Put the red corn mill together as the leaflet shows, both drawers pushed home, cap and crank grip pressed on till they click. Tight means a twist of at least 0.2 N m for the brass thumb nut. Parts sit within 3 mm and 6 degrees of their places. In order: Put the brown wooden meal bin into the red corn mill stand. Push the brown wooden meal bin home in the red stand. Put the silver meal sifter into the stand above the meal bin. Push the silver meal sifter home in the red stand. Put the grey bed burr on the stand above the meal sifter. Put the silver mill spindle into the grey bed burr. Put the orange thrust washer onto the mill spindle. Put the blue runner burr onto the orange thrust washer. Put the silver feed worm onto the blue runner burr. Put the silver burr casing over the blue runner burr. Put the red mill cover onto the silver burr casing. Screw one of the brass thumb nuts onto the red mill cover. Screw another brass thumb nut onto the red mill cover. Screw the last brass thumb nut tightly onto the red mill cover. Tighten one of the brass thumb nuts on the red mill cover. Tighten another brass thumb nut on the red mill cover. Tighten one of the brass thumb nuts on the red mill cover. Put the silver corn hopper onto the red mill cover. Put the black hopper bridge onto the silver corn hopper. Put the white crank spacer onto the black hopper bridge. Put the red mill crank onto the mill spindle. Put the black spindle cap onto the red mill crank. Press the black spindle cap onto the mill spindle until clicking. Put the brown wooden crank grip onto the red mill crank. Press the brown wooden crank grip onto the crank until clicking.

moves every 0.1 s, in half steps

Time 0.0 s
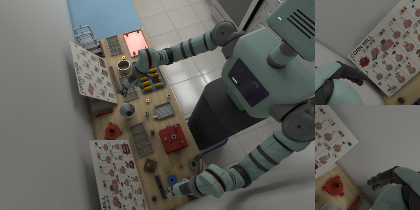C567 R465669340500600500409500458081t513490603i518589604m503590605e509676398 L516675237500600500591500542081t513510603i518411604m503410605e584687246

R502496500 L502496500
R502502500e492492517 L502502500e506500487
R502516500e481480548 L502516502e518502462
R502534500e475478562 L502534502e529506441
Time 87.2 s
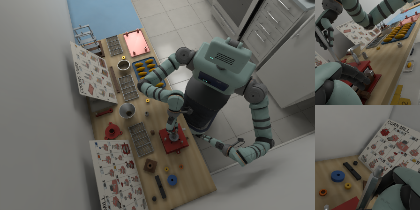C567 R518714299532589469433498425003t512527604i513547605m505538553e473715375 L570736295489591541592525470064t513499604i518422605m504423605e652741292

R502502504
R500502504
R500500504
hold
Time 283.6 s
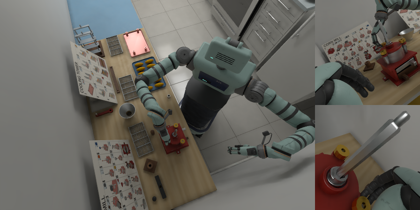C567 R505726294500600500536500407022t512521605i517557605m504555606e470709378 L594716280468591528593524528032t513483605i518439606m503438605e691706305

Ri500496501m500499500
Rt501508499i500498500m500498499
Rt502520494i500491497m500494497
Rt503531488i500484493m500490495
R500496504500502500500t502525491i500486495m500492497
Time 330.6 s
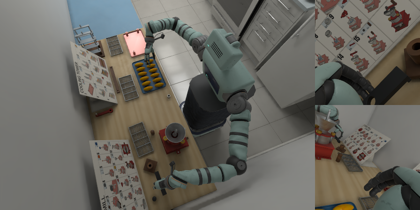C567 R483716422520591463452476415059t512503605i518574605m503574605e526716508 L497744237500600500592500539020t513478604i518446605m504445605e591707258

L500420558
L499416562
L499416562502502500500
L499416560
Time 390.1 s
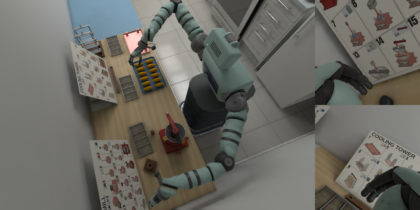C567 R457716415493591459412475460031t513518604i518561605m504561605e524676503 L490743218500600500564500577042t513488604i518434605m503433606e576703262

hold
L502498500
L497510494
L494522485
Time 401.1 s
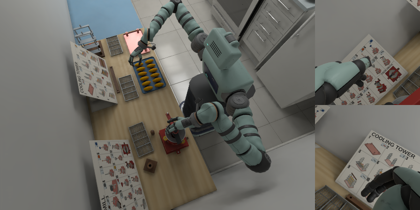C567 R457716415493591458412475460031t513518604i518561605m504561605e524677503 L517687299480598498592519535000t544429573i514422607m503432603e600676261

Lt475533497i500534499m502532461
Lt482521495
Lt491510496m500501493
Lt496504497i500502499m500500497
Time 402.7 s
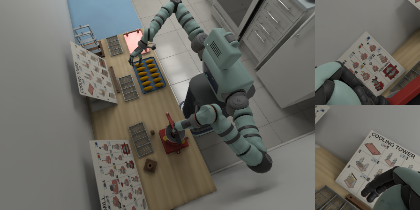C567 R457716415493591458412475460031t513518604i518561605m504561605e524677503 L518692299480598498592519535000t518463567i515461604m505463562e601677261

L502506500
L502508500i500499500
L502512500i499498501
L500516498i499497501
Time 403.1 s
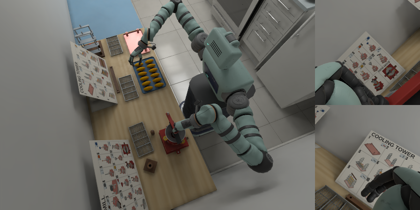C567 R457716416493591458412475460031t513518604i518561605m504561605e524677503 L518693299479598498591520535000t518463568i515462604m505463562e602677261

L498520498
L498524498
L498526498
L498528496
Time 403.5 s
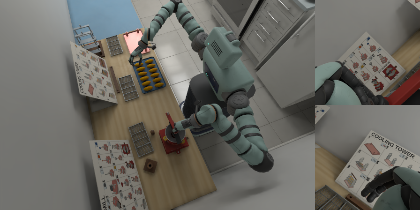C567 R458716416493591458412475460031t513518604i518561605m504561605e524677503 L518693299479598498591521535000t518463568i515462604m505463562e602677260

Li499497501
hold
hold
L498518498i499496501
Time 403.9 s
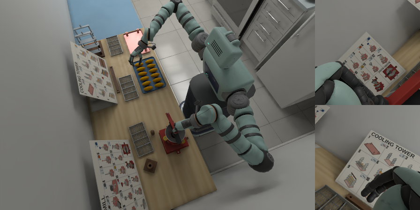C567 R457716416493591458412475460031t513518604i518561605m504561605e523677503 L518693299479598498591521535000t518463568i515462604m505463562e602678260

L500512498
L502506496
L504502496i499494502
L506494497
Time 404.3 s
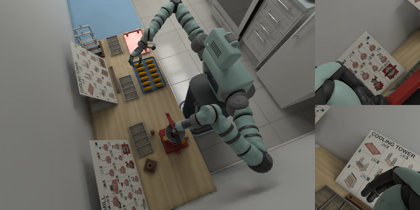C567 R457716415493591458412475460031t513518604i518561605m504561605e524677503 L518693299480598499592519535000t518463567i515460604m505463562e602677261

L506486497i499495501
L504474498i500498500
L504468502i500502499
L504478502i500501500
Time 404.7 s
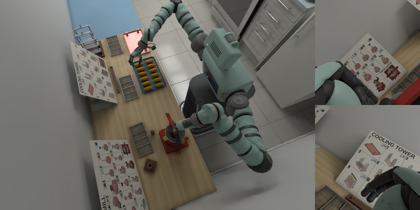C567 R457716415493591458412475460031t513518604i518561605m504561605e524677503 L518688299480598499592519535000t518463567i515461604m505463562e601676261

Li500499501
Li500499501
hold
R502498496t500497500i500503500m500503500 L500496498
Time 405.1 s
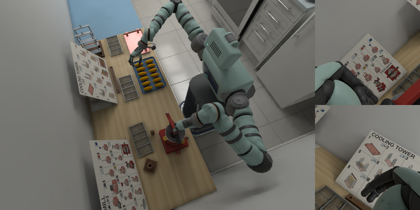C567 R457716415493591458412475460031t513517604i518561605m504562605e524677503 L518688299480598498592519535000t518463567i515461604m505463562e601676261

R508502481502494500500t500493500i500506500m500506500 L492494485502502502500
R512504461506490503500i500506500 L479490468506504503500
R519508436508484503500 L468486448509504505500
R523512418510480503500 L459484435509506505500
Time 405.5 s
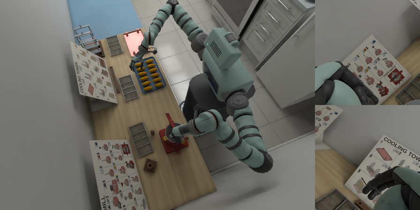C567 R460718405496593462416476450043t513511604i518567605m503567605e519676499 L513686290478597504592519534000t518463567i515461604m505463562e602677261

R526514408510478503500 L452482426511508507500
R529514405512476503500 L448480424513508508500
R529512403512474503500e440492425 L448478422511508507500
R529512403510474503500e445492419 L448478422511508509500
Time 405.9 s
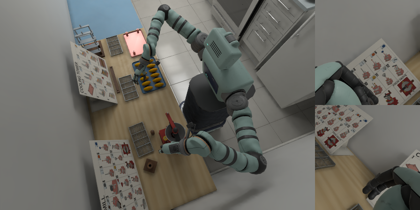C567 R466722383500596470428479434044t513511604i518567605m503567605e505675485 L501681273474595515593520529000t518463567i515461604m505463562e598681260

R531514403509474505500e449496414 L448478422511508509500
R531514403511476505500 L448478424511508509500
R529514403512476503500 L451480432511506507500
R529514403510474503500 L460484443509504505500
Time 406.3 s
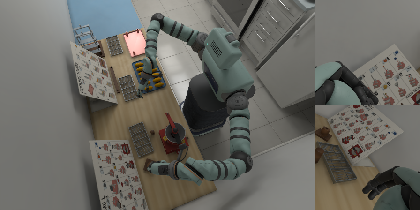C567 R473726361502598480443485419044t513511604i518567605m503567605e496674465 L489678257471592526594523526000t518463567i515461604m505463562e586684261

R529514405510474503500 L470486460506504505500
R530512407509476505500 L481488476504504504500
R531512405509476505500 L491492491
R531512405510476503500
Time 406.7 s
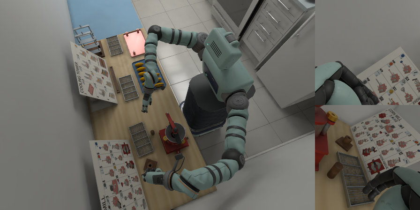C567 R479729340503599489460491409044t513511604i518567605m503567605e491676442 L485676251470591529594524524000t518463567i515461604m505463562e578684263

R529514405510474503500
R526514406509476505500
R525512416509478505500
R522510428508482505500e524522414
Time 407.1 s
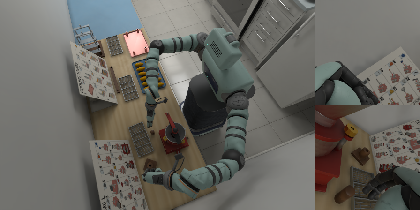C567 R485733320501600498477498403044t513511604i518567605m503567605e494682419 L485676251469591529594524524000t518463567i515461604m505463562e578684263

R516506445504486502500
R512502465502490502500
R506498485
hold
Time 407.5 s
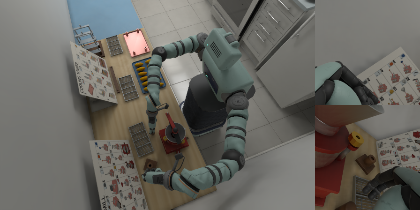C567 R487734312500600500483500401044t513511604i518567605m503567605e498684409 L485676252469591529594524524000t518463567i515461604m505463562e578684263

R500498504500500500500
hold
hold
hold
hold
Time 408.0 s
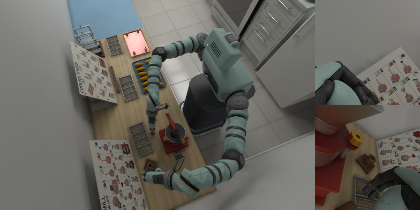C567 R487734312500600500483500401044t513511604i518567605m503567605e498684409 L485676252469591529594524524000t518463567i515461604m505463562e578684263

R501496506
R499494506 L502494504
hold
R502496504
L504496504
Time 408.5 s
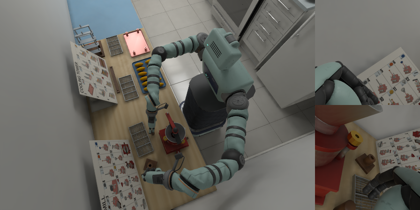C567 R487734313500600500483500401044t513511604i518567605m503567605e497684409 L485676252469591529594524524000t518463567i515461604m505463562e578684263

hold
R500502500
R497516492
R496526485
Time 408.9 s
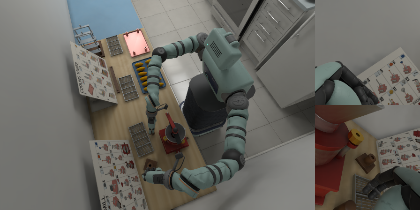C567 R486736312500600500483500401044t513511604i518567605m503567605e498686408 L486676252469591529594524524000t518463567i515461604m505463562e578684263

R496530483498500500500
R497532488
R498532496 L502496504
R500530500
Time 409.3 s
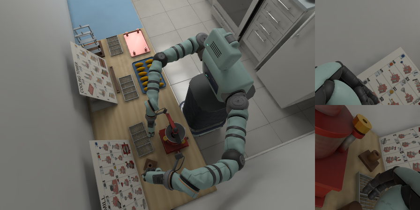C567 R485744308501600500483500401044t513511604i518567605m503567605e499692404 L485676252469591529594524524000t518463567i515461604m505463562e578684263

R502528502
R504520502
hold
R502500504
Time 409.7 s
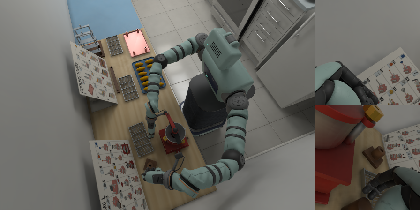C567 R485749308500600500483500401044t513511604i518567605m503567605e499695404 L485676252469591529594524524000t518463567i515461604m505463562e578684263

hold
hold
Rt500505500i500495500m500496500
Rm500495500
Rt500505500i500495500m500495500
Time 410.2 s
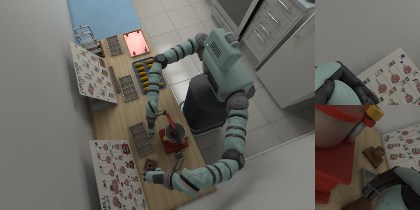C567 R485749308500600500483500401038t513514604i518564606m504565605e499695404 L485676252469591529594524524000t518463567i515461604m505463562e578684263

Rt500504500i500494500m500495500
Rt500504500i500494500m500495500
Ri500494500m500495500
Rt500503500i500494500m500495500
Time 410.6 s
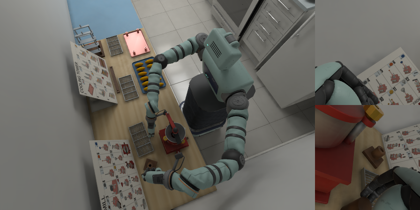C567 R485749308500600500483500401027t513518604i518558606m504559605e499695404 L485676252469591529594524524000t518463567i515461604m505463562e578684263

Rt500504500i500494500m500495500
Ri500494500m500495500
Rt500501500i500497500m500495500
Ri500497499m500499500
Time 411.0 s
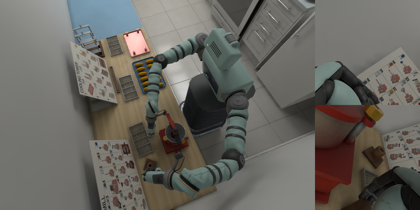C567 R485749308500600500483500401021t513519605i518553606m504554606e499695404 L485676252469591529594524524000t518463567i515461604m505463562e578684263

Rt500508499i500494498m500499499
Rt501515496i500491496m500497498
Rt502518495i499489496m500496498
Rm500495498
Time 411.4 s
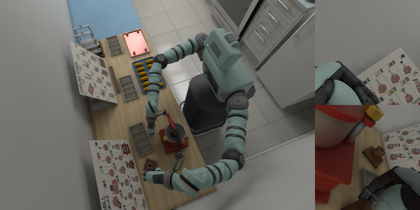C567 R485749308500600500483500401019t512521604i518552605m503553605e499695404 L485676252469591529594524524000t518463567i515461604m505463562e578684263

Rt502517496i499488497m500494498
R502490502t502516496i499488496
R502474504
R499462510
